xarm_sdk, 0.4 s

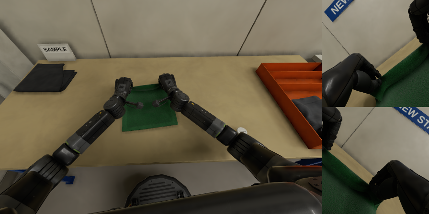R 629 -92 61, 68 10 -73, 71 17 69, 0, tips 16 40 122, 22 47 125, 2 46 125, -13 47 122, -28 49 109. L 630 82 60, 67 -10 -73, -71 18 -68, 0, tips 15 -34 124, 22 -48 125, 2 -49 127, -13 -47 121, -28 -49 109. Base. Head -8 52. Camera 82 -11 586, 58 -9 -81, -14 -99 0
right.set_servo_cartesian([629.5, -91.6, 61.0, 136.6, 2.5, 101.1])
right.set_gripper_position(0)
right.move_thumb(16.4, 40.4, 122.0)
right.move_index(21.7, 47.3, 124.6)
right.move_middle(2.4, 46.4, 125.0)
right.move_ring(-12.9, 47.3, 121.9)
right.move_little(-27.6, 48.5, 109.0)
left.set_servo_cartesian([629.6, 82.0, 60.1, -137.1, 2.6, -101.5])
left.set_gripper_position(0)
left.move_thumb(15.3, -33.6, 124.4)
left.move_index(21.8, -48.4, 125.1)
left.move_middle(2.3, -48.9, 126.5)
left.move_ring(-12.7, -47.1, 121.4)
left.move_little(-27.7, -48.5, 109.2)
base.move(0.0, 0.0, 0.0)
head.move(-8.0, 52.1)

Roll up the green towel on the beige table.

right.set_servo_cartesian([609.6, -92.5, 44.7, 133.2, 3.5, 101.0])
right.move_thumb(19.5, 66.3, 109.0)
right.move_index(18.3, 28.9, 115.0)
right.move_middle(5.2, 38.0, 119.8)
right.move_ring(-12.8, 47.7, 121.9)
right.move_little(-27.5, 49.3, 109.0)
left.set_servo_cartesian([609.3, 82.5, 44.5, -133.5, 3.6, -101.4])
left.move_thumb(20.0, -69.9, 107.3)
left.move_index(18.6, -28.4, 115.3)
left.move_middle(4.6, -37.5, 119.3)
left.move_ring(-12.7, -47.7, 121.4)
left.move_little(-27.7, -49.2, 109.1)
base.move(0.0, 0.1, 0.0)
